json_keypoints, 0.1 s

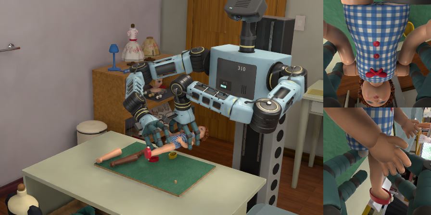R 508 -11 119, 9 85 -52, 12 50 86, 33, tips 19 -24 130, 19 25 131, -19 21 131, -19 -23 131. L 405 -1 125, -18 -6 -98, -14 -99 9, 95, tips 19 55 131, 19 -57 131, -19 -54 131, -19 53 131. Base. Camera 1448 972 733, -65 -69 -32, -73 68 2
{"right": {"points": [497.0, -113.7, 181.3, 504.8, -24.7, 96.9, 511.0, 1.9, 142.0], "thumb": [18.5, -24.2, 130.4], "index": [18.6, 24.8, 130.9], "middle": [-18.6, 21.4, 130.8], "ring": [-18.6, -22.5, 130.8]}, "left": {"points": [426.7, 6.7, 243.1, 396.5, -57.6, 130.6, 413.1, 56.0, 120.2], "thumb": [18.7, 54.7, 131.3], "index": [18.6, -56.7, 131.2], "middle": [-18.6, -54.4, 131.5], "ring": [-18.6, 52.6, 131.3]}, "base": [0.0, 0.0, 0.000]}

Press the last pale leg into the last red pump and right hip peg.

{"right": {"points": [510.3, -147.3, 202.8, 515.1, -71.8, 104.7, 521.7, -34.5, 153.0], "thumb": [18.5, -28.2, 130.4], "index": [18.6, 28.8, 130.8], "middle": [-18.6, 29.0, 130.8], "ring": [-18.6, -29.3, 130.8]}, "left": {"points": [426.6, 7.2, 243.7, 397.5, -49.7, 130.4, 412.0, 49.1, 121.5], "thumb": [18.8, 19.7, 130.3], "index": [18.6, -1.8, 124.2], "middle": [-19.6, -0.4, 123.4], "ring": [-18.6, -0.3, 122.3]}, "base": [-0.1, -0.1, 0.000]}
